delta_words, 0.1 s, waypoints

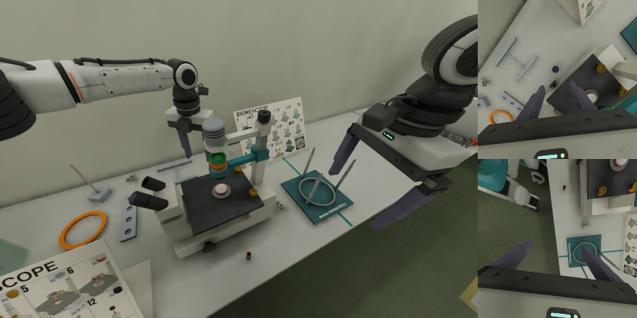R 251 287 207, 0 100 0, -17 0 98, 126. L -139 364 420, 0 100 0, 97 0 -23, 64. Base. Head 2 42. Camera 1364, 0 67 74, 100 0 0

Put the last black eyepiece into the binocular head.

R right 0 tipaway 0 L down 53 away 9 ccw 16 open 5 B500500500 E498500
